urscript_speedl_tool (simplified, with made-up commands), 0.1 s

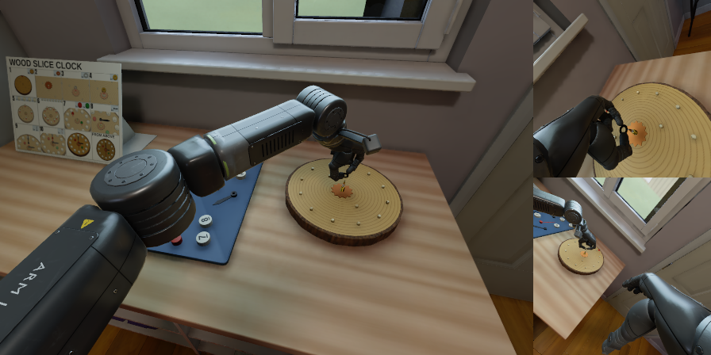R 386 103 94, 0 100 1, 5 -1 100, 96, tips 15 -12 123, 21 106 124, 4 106 125, -13 107 122, -28 104 102. L 182 384 447, 0 100 0, -80 0 -60, 6, tips 18 -32 107, 18 -60 108, 7 -45 63, -10 -43 56, -22 -42 51. Base. Head 3 29. Camera 464, -1 65 76, 100 1 0

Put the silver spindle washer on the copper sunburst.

right: speedl(in_tool([0.000, 0.000, 0.000, 0.00, 0.00, 0.00]), a=5)
right: rq_move(0)
right: set_thumb([0.000, 0.000, 0.000])
right: set_index([0.000, 0.000, 0.000])
right: set_middle([0.000, 0.000, 0.000])
right: set_ring([0.000, 0.000, 0.000])
right: set_little([0.000, 0.000, 0.000])
left: speedl(in_tool([0.004, -0.005, 0.022, 0.00, 0.00, 0.00]), a=5)
left: rq_move(255)
left: set_thumb([0.000, 0.000, 0.000])
left: set_index([0.000, 0.000, 0.000])
left: set_middle([0.000, 0.000, 0.000])
left: set_ring([0.000, 0.000, 0.000])
left: set_little([0.000, 0.000, 0.000])
set_base([0.000, 0.000, 0.00])
set_head([0.00, 0.00])
